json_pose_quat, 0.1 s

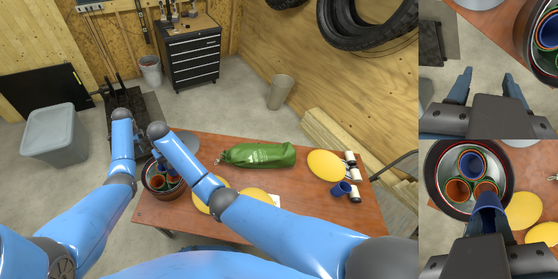R 480 171 230, 0 -1 -100, 57 -82 1, 26. L 611 358 164, 0 -1 -100, -96 -29 1, 56. Base. Head 0 54. Camera 104 2 927, 59 0 -81, 0 -100 0
{"right": {"position": [0.480, 0.171, 0.230], "rotation": [0.004, 0.954, 0.301, -0.003], "gripper": 0.026}, "left": {"position": [0.611, 0.358, 0.164], "rotation": [0.004, 0.803, -0.596, 0.000], "gripper": 0.056}, "base": [0.000, 0.000, 0.000], "head": [0.000, 0.942]}

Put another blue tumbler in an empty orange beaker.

{"right": {"position": [0.480, 0.176, 0.226], "rotation": [0.001, 0.954, 0.301, 0.000], "gripper": 0.029}, "left": {"position": [0.611, 0.357, 0.165]}}
